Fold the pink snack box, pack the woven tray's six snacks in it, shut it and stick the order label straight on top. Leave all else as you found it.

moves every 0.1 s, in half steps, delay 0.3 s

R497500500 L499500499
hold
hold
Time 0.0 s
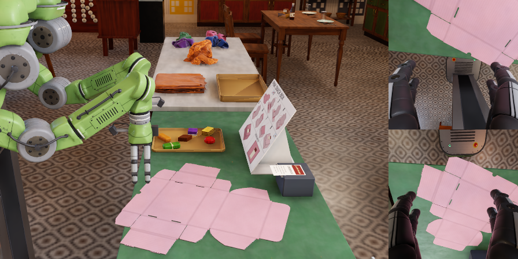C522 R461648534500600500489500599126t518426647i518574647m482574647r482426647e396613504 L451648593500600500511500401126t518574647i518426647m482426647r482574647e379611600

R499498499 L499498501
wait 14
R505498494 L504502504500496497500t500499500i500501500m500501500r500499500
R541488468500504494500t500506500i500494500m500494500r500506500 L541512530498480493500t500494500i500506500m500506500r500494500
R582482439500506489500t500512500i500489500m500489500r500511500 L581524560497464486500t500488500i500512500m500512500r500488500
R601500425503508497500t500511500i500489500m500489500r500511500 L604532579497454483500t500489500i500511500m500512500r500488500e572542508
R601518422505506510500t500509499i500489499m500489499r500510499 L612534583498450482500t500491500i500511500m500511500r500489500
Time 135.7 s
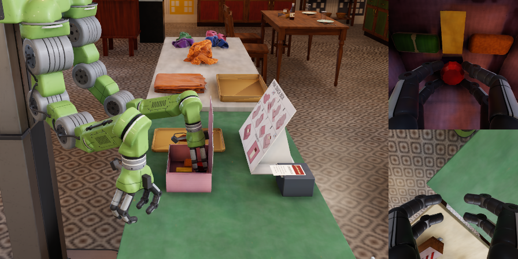C522 R464657483500600500563500578034t518475631i518525630m482525631r482475631e413618535 L505685610517598500497500600031t519522646i518475646m482474647r482522647e425636641

Li500492500m500492500
Lt500506500
hold
hold
hold
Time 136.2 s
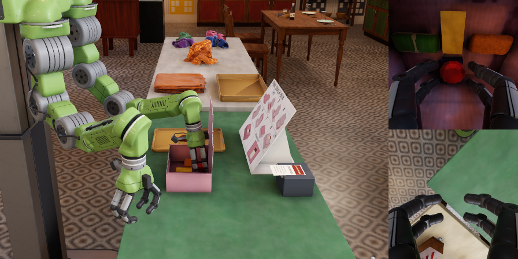C522 R464657483500600500563500578034t518475631i518525630m482525631r482475631e413618535 L505685610517598500497500600054t519535646i518465646m482464647r482535647e425636641

hold
L499496501
L499490501
L499458501
L497408503
L491398530500496503500
L477438580500488506500
L460482619500482508500
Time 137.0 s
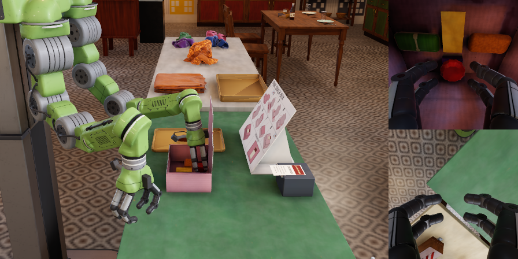C522 R464657483500600500563500578034t518475631i518525630m482525631r482475631e413618535 L505679610518598500497500600056t519536646i518464646m482464647r482536647e426633641

L446498630500482508500
L443500633500480508500
L450500635499480510500
L466500635499480510500
L483502641500480511500
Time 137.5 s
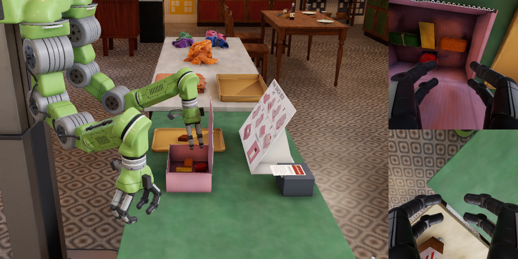C522 R464656483500600500563500578034t518475631i518525630m482525631r482475631e413618535 L497668633513599501486501599056t519536646i518464646m482464647r482536647e417634651

L497502643500480511500
L507500644499480510500
L499512639499480507500
L473534628499480507500
L462538593500484506500
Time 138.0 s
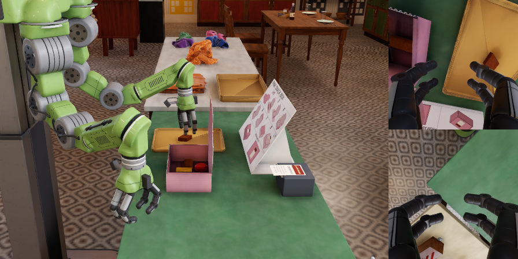C522 R464657483500600500563500577034t518475631i518525630m482525631r482475631e413618535 L492668668505600500469501595056t519536646i518464646m482464647r482536647e417631661

L475522545
L491506513
hold
hold
L499534499500502500500t500495500i500505500m500505500r500495500
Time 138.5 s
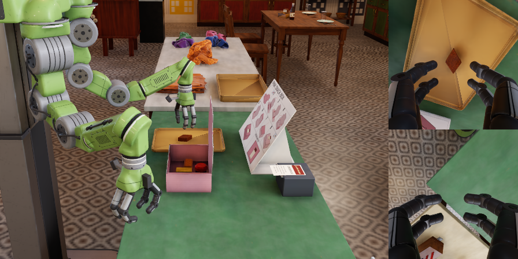C522 R464656483500600500563500577034t518475631i518525630m482525631r482475631e413618535 L487674691500600499457501590056t519536646i518464646m482464647r482536647e417633666

L497566500
L496572502500502500500i500505500m500505500r500495500
L499556501t500496500i500505500m500505500r500494500
L497538500t500496500i500505500m500505500r500494500
L497524500t500496501i500505500m500505500r500494500
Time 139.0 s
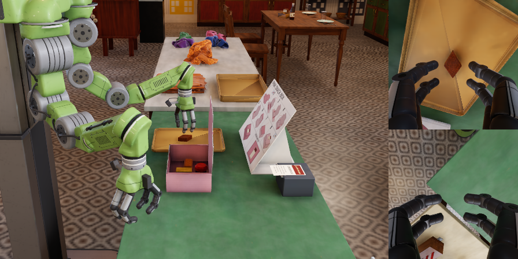C522 R464656483500600500563500578034t518475631i518525630m482525631r482475631e413618535 L487683690500600499458500591048t519532646i518468646m482467647r482532647e416637666

L497512500t500496500i500505500m500505500r500494500
L499506501t500495500i500505500m500505500r500494500
Lt500495500i500505500m500505500r500494500
Lt500495500i500505500m500505500r500494500
Lt500495500i500505500m500505500r500494500
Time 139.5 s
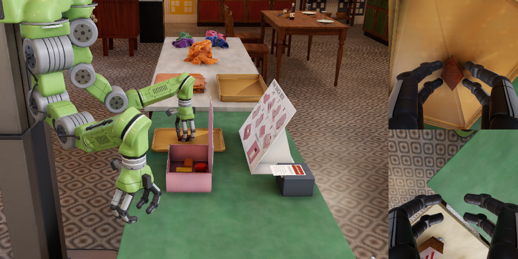C522 R464656483500600500563500578034t518475631i518525630m482525631r482475631e413618535 L487691691500600500459500591036t519527647i518475646m482474647r482524647e415639666

Lt500495500i500505500m500505500r500494500
Lt500495500i500505500m500506500r500499500
L497496500t500495500i500499500m500501500r500499499
L497486500t500499500i500502499m500503499r500495498
L499466501t500496498i500508497m500508497r500489496
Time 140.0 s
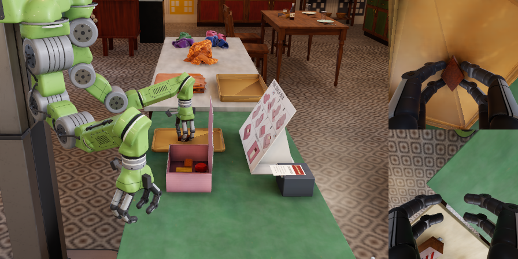C522 R464656483500600500563500578034t518475631i518525630m482525631r482475631e413618535 L487691691500600500459500591022t519519647i518481647m482480647r482518648e415639666

L501424501i500510497m500510497r500489497
L508390497500502500500r500491497
L523394467500506500500
L533424430499512501500t500496499i500507498m500508497
L519460392499516501500
